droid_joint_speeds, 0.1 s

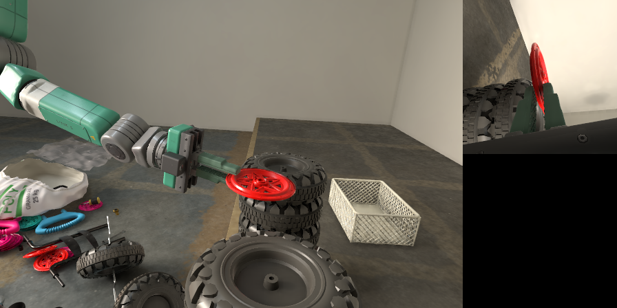R joints -69 -17 76 77 47 9 60, 524 -233 417, 95 -27 -15, 15 -4 99, 11. Torso joints 10. Camera 578 -698 610, -11 94 -32, 99 13 3

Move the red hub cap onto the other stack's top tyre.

[-0.43, -0.21, -0.19, 0.01, 0.01, 0.08, 0.19, 0.95, 0.000]
